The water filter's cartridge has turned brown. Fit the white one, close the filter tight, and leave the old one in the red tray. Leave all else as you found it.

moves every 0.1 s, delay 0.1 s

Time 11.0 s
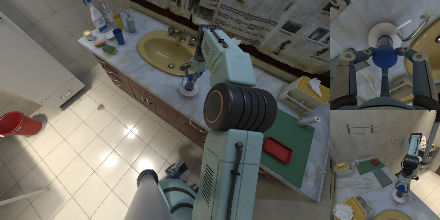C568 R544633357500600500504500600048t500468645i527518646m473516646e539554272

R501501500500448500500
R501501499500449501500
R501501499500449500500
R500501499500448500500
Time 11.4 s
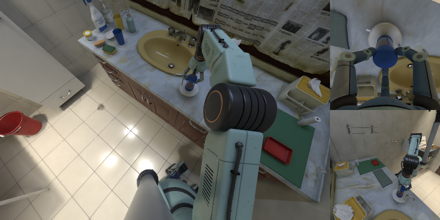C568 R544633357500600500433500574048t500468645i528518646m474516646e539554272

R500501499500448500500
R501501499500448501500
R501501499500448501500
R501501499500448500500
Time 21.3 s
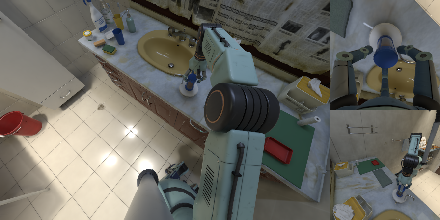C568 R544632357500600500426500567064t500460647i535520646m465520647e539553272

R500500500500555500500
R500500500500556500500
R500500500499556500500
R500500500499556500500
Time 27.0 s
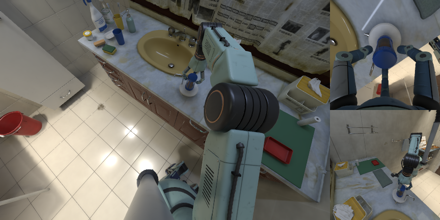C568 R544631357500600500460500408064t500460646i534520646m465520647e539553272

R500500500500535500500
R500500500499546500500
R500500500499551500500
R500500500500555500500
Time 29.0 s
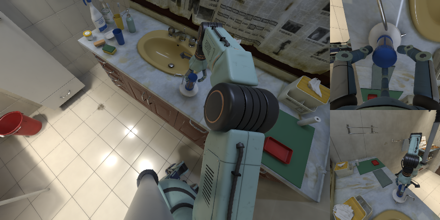C568 R544631357500600500591500542064t500460646i534520646m465520647e539553272

R500500500499555499500
R500500500499555500500
R500500500500556500500
R501500500500555500500
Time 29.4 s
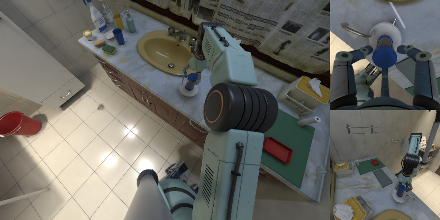C568 R544631357500600500592500461064t500460646i534520646m465520647e539553272

R500500500499553500500t500504500i496498500m504497500
R500500500499544500500
R499500500500529499500t500504500i496498500m505497500
R500500500500508499500t500504500i496498500m505498500
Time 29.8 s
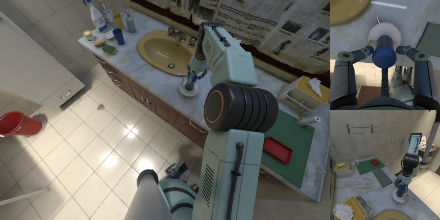C568 R544631357500600500545500411057t500463646i532518646m468518647e539553272

R500500500500487500500t500504500i496497500m505498500
R500500500500467500500t500504500i496497500m501500500
R500500500501453500500t500501500i499499500m502499499
R500500500501447500500t500508498i490494497m512493496
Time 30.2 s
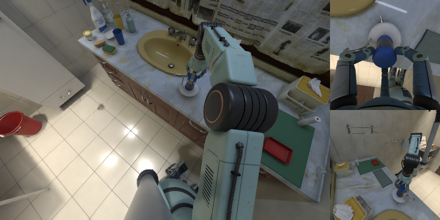C568 R544631357500600500569500427053t500466647i529517647m469517647e539553272

R501500499500446500500t500517494i479488491m523487490
R501500500500445500500t500523491i472484486m529484486
R500500500500445500500
R500499500500445500500i474486487m527486487
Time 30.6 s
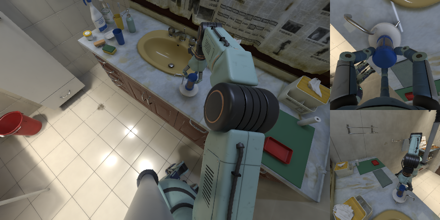C568 R544631357500600500600500500049t500467646i528516646m471515646e539553272

R501499499500446501500
R501499499500446501500
R501499499500446500500
R501499499501445500500
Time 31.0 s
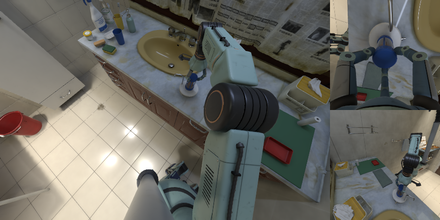C568 R544631357500600500560500580049t500467646i528516646m472516646e539553272

R501499499501445500500
R501499499500446500500
R501499500500446500500i472486487m526484488
R501499500500446500500
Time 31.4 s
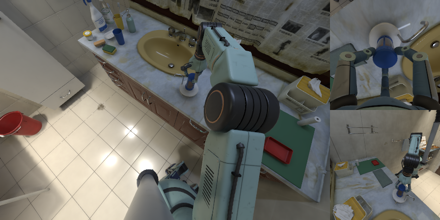C568 R544631357500600500492500600049t500468646i528516646m472516646e539553272

R501499500500446500500
R501499500500446500500
R501499500500446500500
R501499500500445500500
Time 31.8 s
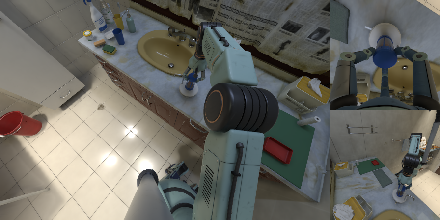C568 R544631357500600500422500563049t500468646i528517646m472516646e539553272

R501499500500445501500
R501499500500446501500
R501498500501448500500
R501497500501454500500
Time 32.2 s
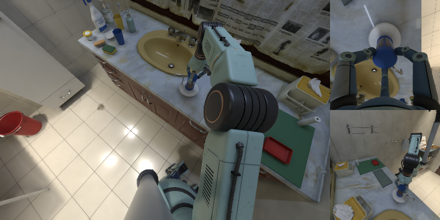C568 R544631357500600500401500486049t500468646i528517646m471516646e539553272

R500498500500464500500
R500499500500480500500
hold
hold
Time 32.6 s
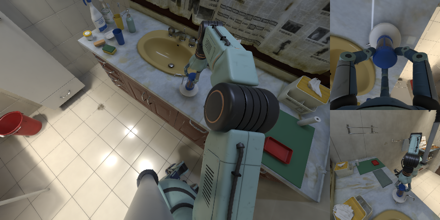C568 R544630357500600500416500445049t500468646i528517646m471516646e539553272

R500489498501500500500
R499477497503500499500
R499465495505500499500t500520493m528485487
R499458494505501500500
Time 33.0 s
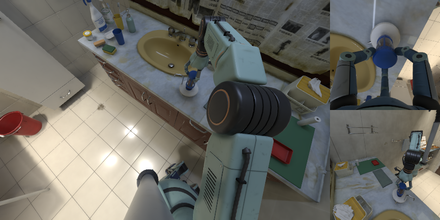C568 R544624356501600503416502445049t500468646i528517646m471516646e539549270

R495458494504503500500
R488463493503506500500
R478478493500511500500
R470493493497516501500
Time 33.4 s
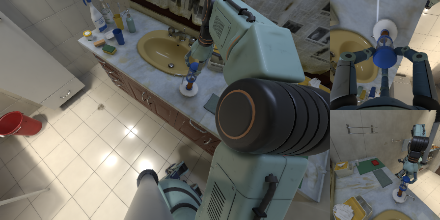C568 R540607354501600509413505451049t500468646i528517646m471516646e537537262

R466502493496519502500
R466505493496519502500
R465511492496519502500
R468520493496517502500
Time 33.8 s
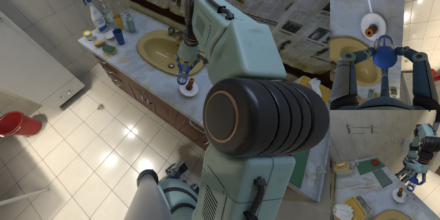C568 R525608350500600503403501477049t500468646i528517646m471516646e532536262

R477533495497512502500
R487544497498507501500
R495549499499504501500
R499549500
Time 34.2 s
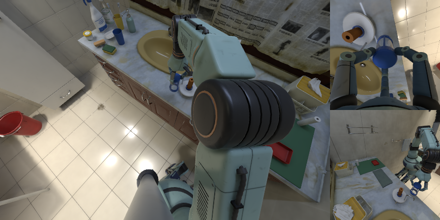C568 R516624348499600500400499494049t500468646i528517646m471516646e528539265

R500539500
R500527499
R500517499
R500510500t500515495i479488491m521489492
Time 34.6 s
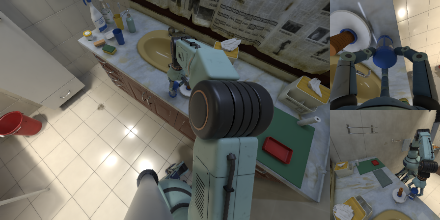C568 R516640348498600499400498494049t500468646i528517646m471516646e528545268

R501503501t500505499i492496498m508496498
R501501500t500499500i501500500m499500500
R500501500t500497500i503502500m497501500
Rt500495500i504502500m496502500
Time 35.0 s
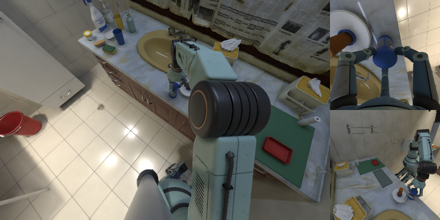C568 R516641348498600500400498494052t500467646i529518646m470517647e528546269

Rt500490500i508504500m492504500
Rt500492500i509504500
Ri506503500m496503500
Ri502501500
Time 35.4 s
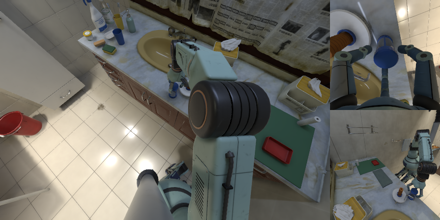C568 R516641348498600500400498494069t500458646i537521646m463521647e528546269

hold
hold
Rt500500501
Ri499500500
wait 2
R500488500
R501477500501500500500t500504500i496498500m503498500
R507474500507501499500t500506499i493496499m507496499
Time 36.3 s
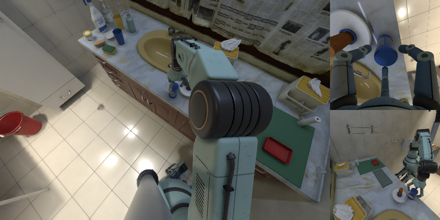C568 R516638348498600500400498494070t500457647i537522646m463522647e528545268

R513479500513502499500t500504500i497498500m503498500
R516486500516503499500t500508498i491494498m510494498
R516494501517503500500t500499500i501500500m499500500
R515498501517502503500
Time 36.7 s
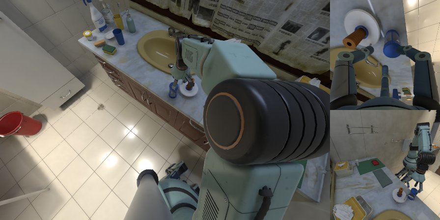C568 R522630349500598519400500497054t500464646i530518646m470517646e531534260

R516499501516501505500t500496501
R517500501516501505500
R517500501517501504500
R516500501518502502500
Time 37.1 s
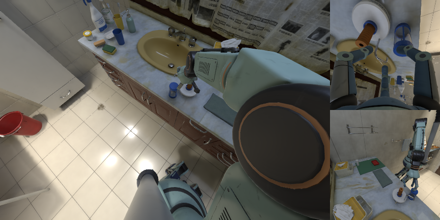C568 R529630351494590543400494498061t500461647i533519646m467519646e537526252

R516500501518502500500
R516500501518503499500
R515501501518504498500
R515501501517506497500i500500501
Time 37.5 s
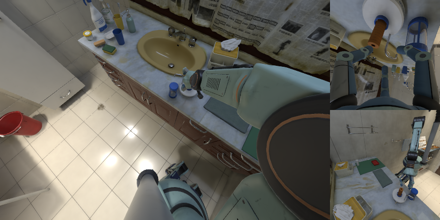C568 R535629352495575566400494500061t500461647i533519646m467519646e540523247

R516500501516507496500
R513500501513507495500
R509500501509506496500
R505501501505503498500
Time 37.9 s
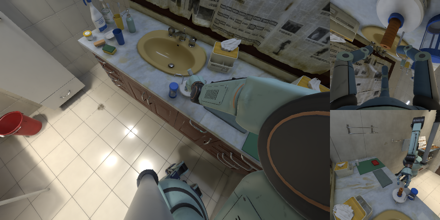C568 R541629352506559580400499509062t500461647i534519647m467519646e541523248

R501501500502501499500
R500500500
hold
hold
R499509505
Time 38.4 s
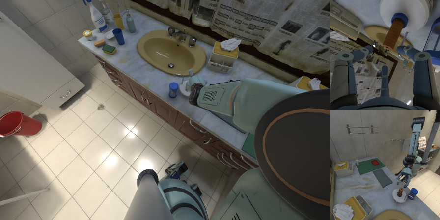C568 R542629352509557582401500510061t500461647i533519647m467519646e541524249

R498519509t500501500i498499500
R498522509t500505499i494497498m505498499
R499520507t500501500i499499500m500500501
R500518504t500501500i501500500m500500501
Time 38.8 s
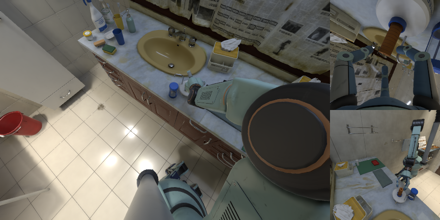C568 R542635355508557582401500510059t500462647i532518647m467519646e541529254

R500517501t500503501i499499501m503498501
R500514500t500503499i496498499m504498499
R500510500t500504500i497499500m504498500
R500505500t500504499i495497499m505497499
